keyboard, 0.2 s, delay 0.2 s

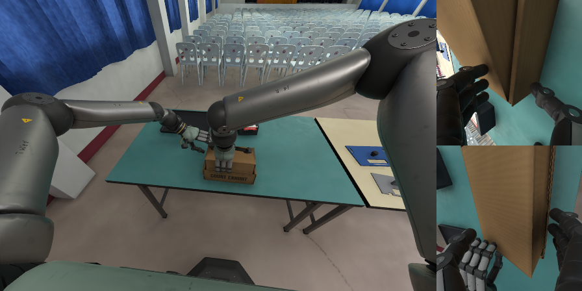R 31 482 409, 6 90 42, -12 43 -90, 104, tips 0 -58 145, 23 64 146, 0 63 147, -23 74 146. L -56 533 503, 71 70 -9, -70 71 9, 59, tips 0 39 145, 23 -37 147, 0 -38 147, -23 -38 147. Base. Head 6 46. Camera 630, 0 72 70, 100 0 0

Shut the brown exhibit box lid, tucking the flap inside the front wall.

R> a2 f4 s19 k2 q1 x6 thumb 0 8 0 index 0 -8 0 middle 0 -6 0 ring 0 -6 0 L> f4 s1
